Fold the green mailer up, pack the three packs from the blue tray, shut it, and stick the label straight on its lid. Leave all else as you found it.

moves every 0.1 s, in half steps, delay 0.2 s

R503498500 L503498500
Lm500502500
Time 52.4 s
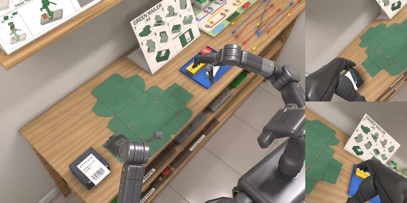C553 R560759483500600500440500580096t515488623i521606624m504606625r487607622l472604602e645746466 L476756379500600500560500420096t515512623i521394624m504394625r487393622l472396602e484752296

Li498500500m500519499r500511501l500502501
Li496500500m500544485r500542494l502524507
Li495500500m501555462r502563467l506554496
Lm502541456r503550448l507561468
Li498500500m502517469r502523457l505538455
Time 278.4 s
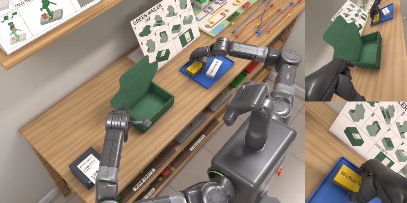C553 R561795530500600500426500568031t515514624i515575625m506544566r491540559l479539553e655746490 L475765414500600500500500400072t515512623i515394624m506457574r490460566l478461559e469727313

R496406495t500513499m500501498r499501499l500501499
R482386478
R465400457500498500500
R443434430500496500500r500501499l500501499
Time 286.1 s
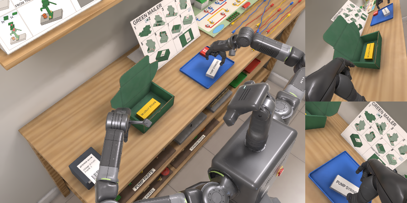C553 R583782526499600500412499548040t515509624i515585626m506543574r490540566l479539559e674741479 L475765414500600500500500400072t515512623i515394624m506457574r490460566l478461559e469727313

hold
hold
hold
hold
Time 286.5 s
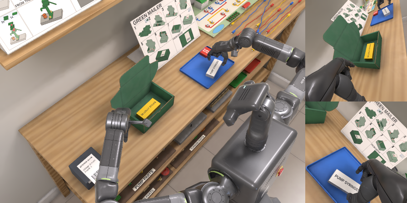C553 R584783527499600501412499547040t515509624i515585626m506543574r490540566l479539559e674741479 L475765414500600500500500400072t515512623i515394624m506457574r490460566l478461559e469727313

R498498494
hold
hold
R499496498
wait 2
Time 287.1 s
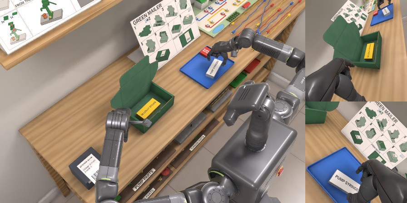C553 R584783527499600501412499547040t515509624i515585626m506543574r490540566l479539559e674741479 L475765414500600500500500400072t515512623i515394624m506457574r490460566l478461559e469727313

R500524497
R500550497
R502560496
R502546499
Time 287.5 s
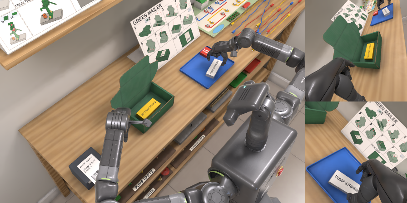C553 R584786527500600501412499547040t515509624i515585626m506543574r490540566l479539559e674741479 L475765414500600500500500400072t515512623i515394624m506457574r490460566l478461559e469727313

R502530499500500500500
R500516497
R500506497
hold
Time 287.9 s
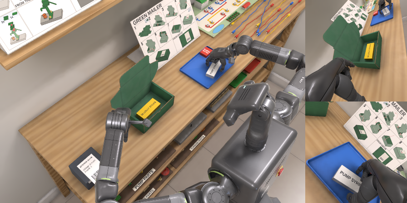C553 R584795527500600500412499547040t515509624i515585626m506543574r490540566l479539559e674742479 L475765414500600500500500400072t515512623i515394624m506457574r490460566l478461559e469727313

hold
Rt500502500i500498500
Rt500504500i500496500
Ri500496500
Rt500504500i500495500
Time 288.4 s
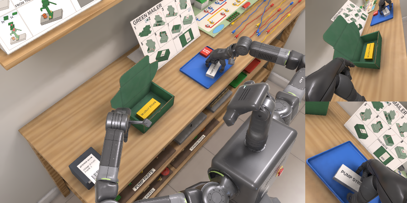C553 R584796527500600500412500547038t515510624i515583626m506543574r490540566l479539559e674742479 L475765414500600500500500400072t515512623i515394624m506457574r490460566l478461559e469727313

Rt500503500i500495500
Rt500503500i500495500
Rt500504500i500494500
Rt500504500i500494500
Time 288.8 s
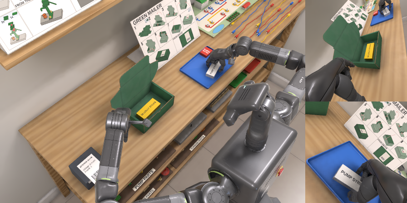C553 R584796527500600500412499547031t515514624i515577626m506543574r490540566l479539559e674742479 L475765414500600500500500400072t515512623i515394624m506457574r490460566l478461559e469727313

Rt500504500i500494500
Rt501502500i501497500
Rt501506499i501493499m500500499r500500499l500500499
Rt501511498i501489497m500500497r500500497l500500497
Rt500512498i501488497
Rt500513498i501488497m500500497r500500497l501500497
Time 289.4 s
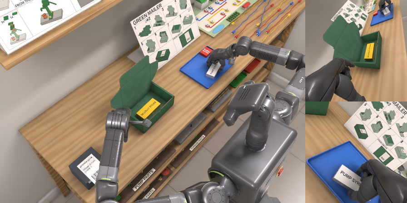C553 R584796527500600500412499547026t515517624i515572626m506543573r490540564l479539558e674742479 L475765414500600500500500400072t515512623i515394624m506457574r490460566l478461559e469727313

Rm500500497r500500497l501501498
Rt501513498m500500497l501501498
Rm500500497r500500497l500500498
hold
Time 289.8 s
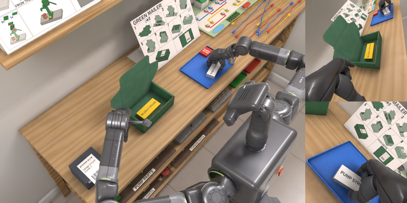C553 R584796527500600500412499547025t515517624i515572625m506543570r491540561l479540555e674742479 L475765414500600500500500400072t515512623i515394624m506457574r490460566l478461559e469727313

Ri502488498m500500497r500501497l500500498
hold
R499470498500502500500m500500497l500501498
R499422498500506500500
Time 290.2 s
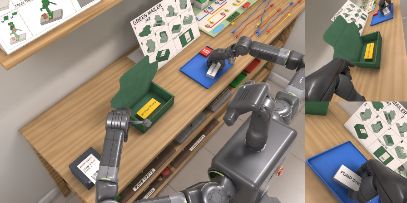C553 R584796527500600500412499547025t515517624i515572625m506543566r491541558l479540553e674742479 L475765414500600500500500400072t515512623i515394624m506457574r490460566l478461559e469727313

R486388489500508500500m500501498r499501499l500501499
R463386473500510500500
R431416456500510500500
R406452445500510500500m500501499r500502499e434500546
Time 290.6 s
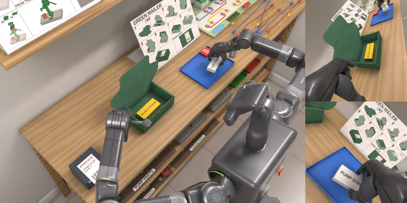C553 R580777524499600500415499552026t515517624i515572625m506544563r490541557l478541551e672741480 L475765414500600500500500400072t515512623i515394624m506457574r490460566l478461559e469727313

R390482435500510500500
R385492431502510499500
R386498430500510500500
R386498430500510500500
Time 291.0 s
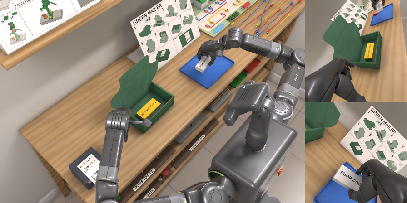C553 R558773512500600500418500558026t515518624i515572625m506545562r490543556l478541551e658742489 L475765414500600500500500400072t515512623i515394624m506457574r490460566l478461559e469727313

R388498431500510500500e384496535
R386498430500510500500e375492527
R395496428501508502500e380492517
R409496422e387494507
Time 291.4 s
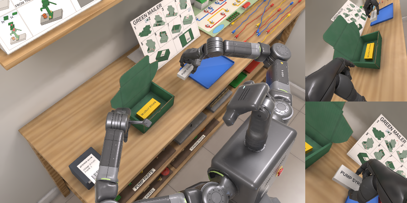C553 R536773499500600500422500563026t515518624i515572625m506545562r490543556l478541551e635741496 L475765414500600500500500400072t515512623i515394624m506457574r490460566l478461559e469727313

R422496419e398494501
R426494418
R426496418
R425496417
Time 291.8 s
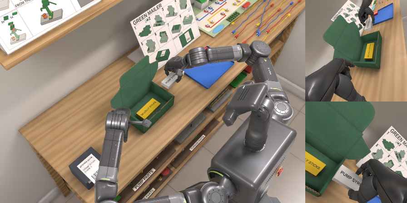C553 R522773485500600500423499564026t515518624i515572625m506545562r490543556l478541551e615740497 L475765414500600500500500400072t515512623i515394624m506457574r490460566l478461559e469727313

R426496418
R426496418e400488468
R429500421e403488463
R432510426e410494459
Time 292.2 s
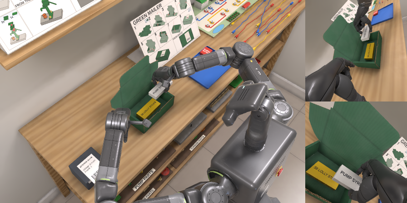C553 R507772469500600500423500564026t515518624i515572625m506545562r490543556l478541551e595739492 L475765414500600500500500400072t515512623i515394624m506457574r490460566l478461559e469727313

R451514442
R475508469
hold
hold
